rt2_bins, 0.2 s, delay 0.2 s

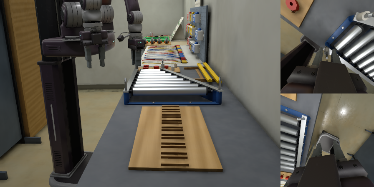R 220 -391 147, 0 0 -100, -79 -61 0, 40. L 292 -10 82, 0 0 -100, 60 -80 0, 30. Base. Camera 598 -1358 325, -20 94 -28, 98 20 -3

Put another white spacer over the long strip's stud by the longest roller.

0 128 128 128 128 128 128 146 128 128 149 128 128 128 172 128 128 128
